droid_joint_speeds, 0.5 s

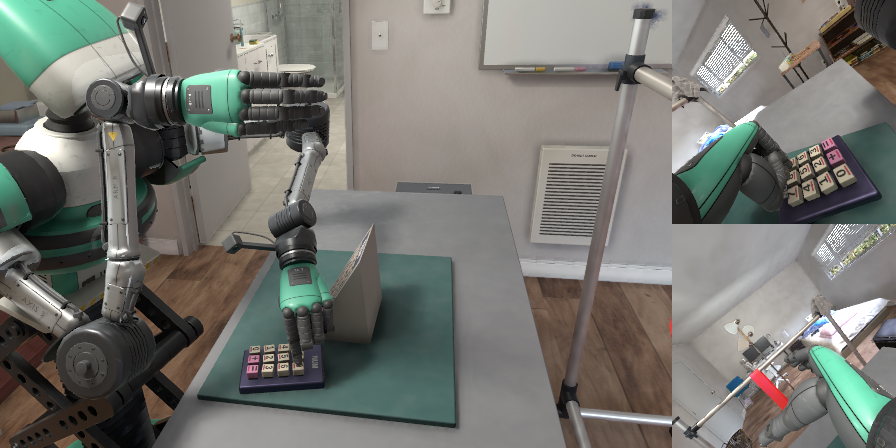R joints 64 2 -25 133 5 -90 99, 494 9 441, 55 83 -13, 84 -53 16, 96, tips 15 -12 123, 21 106 124, 4 106 125, -13 107 122, -28 104 102. L joints 101 41 -104 114 51 -27 40, 504 -46 52, 18 -26 -95, -53 78 -32, 0, tips 21 -44 80, 17 -48 125, 6 -43 74, -10 -40 66, -22 -39 59. Torso joints 176. Camera 837 -592 575, -39 81 -43, 91 42 -4

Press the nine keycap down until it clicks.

[0.02, -0.01, -0.01, 0.02, -0.01, -0.03, 0.00, 0.00, 0.000, 0.000, 0.000, 0.000, 0.000, 0.000, 0.000, 0.000, 0.000, 0.000, 0.000, 0.000, 0.000, 0.000, 0.000, 0.20, 0.15, -0.03, 0.19, 0.17, -0.04, -0.05, 1.00, 0.000, 0.000, 0.000, 0.000, 0.000, 0.000, 0.000, 0.000, 0.000, 0.000, 0.000, 0.000, 0.000, 0.000, 0.000, -0.001]
